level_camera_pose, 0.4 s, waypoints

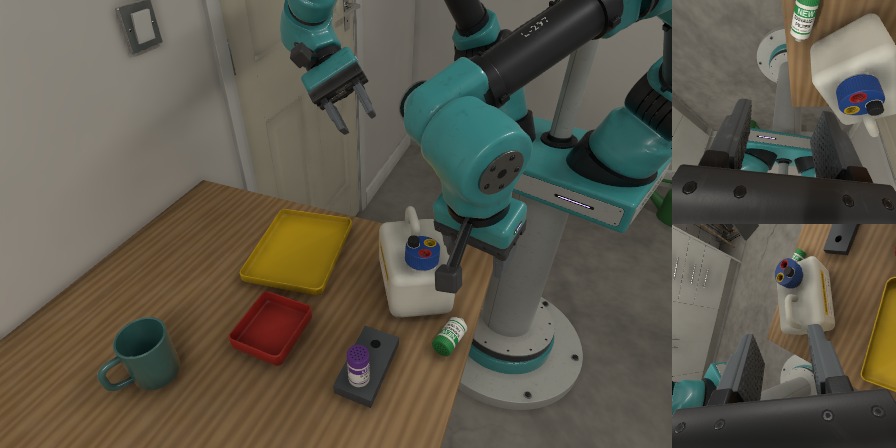R 13 318 689, 41 63 -66, -88 47 -10, 42. L 168 404 440, 21 95 24, -75 0 66, 56. Camera 606, -4 62 78, 100 6 0
R503580422541563434412547490042 L542601360521595524425500566056

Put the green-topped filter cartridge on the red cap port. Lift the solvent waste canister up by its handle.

R526602415512555417401508491042 L533626356531588537423500564056
